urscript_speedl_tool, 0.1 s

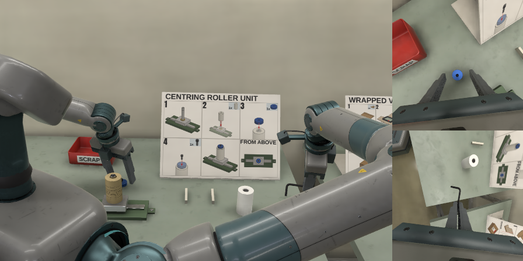R 319 626 976, 8 93 37, 19 -37 91, 4. L -227 771 1231, 13 95 28, 91 0 -42, 74. Base. Camera 1625, 1 43 90, 100 -3 0

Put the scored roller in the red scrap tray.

speedl(in_tool([0.000, 0.000, 0.000, 0.00, 0.00, 0.00]), a=5) # right
rq_move(255) # right
speedl(in_tool([-0.033, 0.033, -0.224, -0.05, 0.02, 0.13]), a=5) # left
rq_move(107) # left
set_base([0.000, 0.000, 0.00])
